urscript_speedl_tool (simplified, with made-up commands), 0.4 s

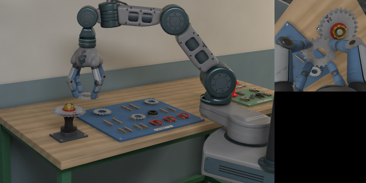R -155 460 1543, 0 100 0, -65 0 76, 64, tips 0 -43 157, 42 0 158, 0 40 158, -41 0 158. Base. Camera 605, 1 28 96, 100 -5 0

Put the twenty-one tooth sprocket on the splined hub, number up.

speedl(in_tool([0.143, 0.003, 0.014, 0.00, 0.00, 0.07]), a=5)
rq_move(177)
set_thumb([0.000, 0.000, 0.000])
set_index([0.000, 0.000, 0.000])
set_middle([0.000, 0.000, 0.000])
set_ring([0.000, 0.000, 0.000])
set_base([0.000, 0.000, 0.000])
